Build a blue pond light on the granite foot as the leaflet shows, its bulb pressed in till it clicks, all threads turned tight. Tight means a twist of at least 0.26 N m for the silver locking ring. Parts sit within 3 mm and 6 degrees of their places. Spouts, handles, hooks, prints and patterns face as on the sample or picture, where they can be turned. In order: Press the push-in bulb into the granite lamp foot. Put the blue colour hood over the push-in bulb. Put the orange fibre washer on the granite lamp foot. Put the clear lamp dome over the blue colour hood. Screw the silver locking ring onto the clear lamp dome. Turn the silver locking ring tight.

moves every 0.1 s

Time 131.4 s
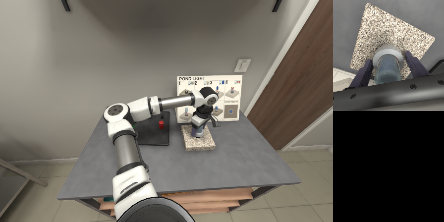C540 R542625351500600500431500427070e455573326 E488540

R500500500500441499500
R500500500500441500500
R500500500499441500500
R500500500500441499500e499496499
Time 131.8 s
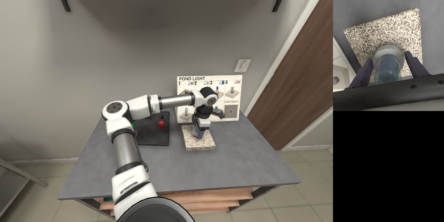C540 R542625351500600500502500400070e455570326 E488540

R500500500500440499500
R500500500500440500500
R500500500500441500500
R501499500500441500500
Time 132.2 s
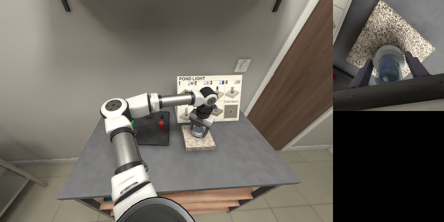C540 R542625351500600500586500449070e455567325 E488540

R500499500500441500500e500494499
R500500500500441499500
R500500500500441499500
R500500500500441500500
